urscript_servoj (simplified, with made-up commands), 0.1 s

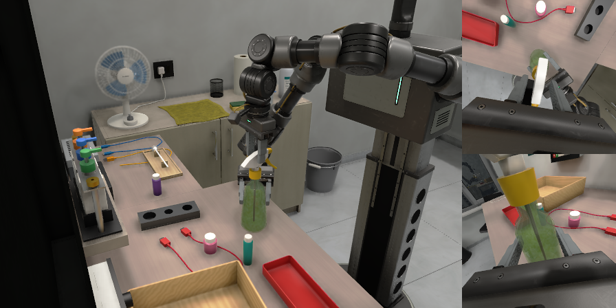R joints 10 27 -26 115 -31 -25 -142, 526 -91 97, 66 69 -31, 72 -69 0, 66. L joints 111 -18 -108 64 -77 28 164, 523 -94 243, 0 0 -100, -14 -99 0, 44. Torso joints 803. Base. Camera 1196 639 752, -56 -70 -45, -78 62 0
right: servoj([0.1746, 0.4757, -0.4529, 2.0087, -0.5345, -0.4392, -2.4786])
right: rq_move(102)
left: servoj([1.9310, -0.3091, -1.8840, 1.1155, -1.3378, 0.4932, 2.8545])
left: rq_move(153)
set_torso([0.803])
set_base([0.000, 0.000, 0.0000])

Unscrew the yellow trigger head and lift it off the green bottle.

right: servoj([0.1825, 0.4825, -0.4540, 2.0024, -0.5471, -0.4243, -2.4702])
right: rq_move(106)
left: servoj([2.0145, -0.3166, -1.9560, 1.1410, -1.2621, 0.5997, 2.7544])
set_base([0.000, 0.000, 0.0002])
